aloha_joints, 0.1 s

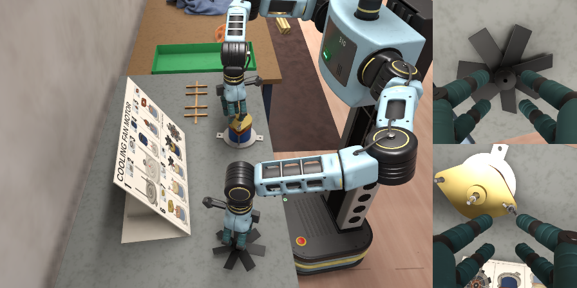R joints 99 8 -96 84 -81 86 159, 449 45 146, 0 0 -100, -12 99 0, 24, tips 19 -20 131, 19 19 131, -19 20 131, -19 -20 131. L joints 99 64 -113 80 -84 76 -105, 512 426 62, 0 0 -100, -49 -87 0, 32, tips 19 24 131, 19 -24 131, -19 -24 131, -19 24 131. Torso joints 715. Base. Camera 623 884 866, -10 -70 -70, -99 17 -3
[1.727, 1.110, -1.971, 1.392, -1.459, 1.327, -1.829, 0.29, 0.019, 0.024, 0.131, 0.019, -0.024, 0.131, -0.019, -0.024, 0.131, -0.019, 0.024, 0.131, 1.722, 0.134, -1.669, 1.467, -1.417, 1.507, 2.776, 0.21, 0.019, -0.020, 0.131, 0.019, 0.019, 0.131, -0.019, 0.020, 0.131, -0.019, -0.020, 0.131, 0.715, 0.000, 0.000, 0.000]

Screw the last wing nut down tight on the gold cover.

[1.728, 1.109, -1.971, 1.394, -1.460, 1.328, -1.826, 0.29, 0.019, 0.024, 0.131, 0.019, -0.024, 0.131, -0.019, -0.024, 0.131, -0.019, 0.024, 0.131, 1.742, 0.321, -1.635, 1.664, -1.413, 1.544, 2.381, 0.21, 0.018, -0.020, 0.131, 0.019, 0.020, 0.131, -0.019, 0.020, 0.131, -0.019, -0.020, 0.131, 0.715, 0.000, 0.000, 0.000]
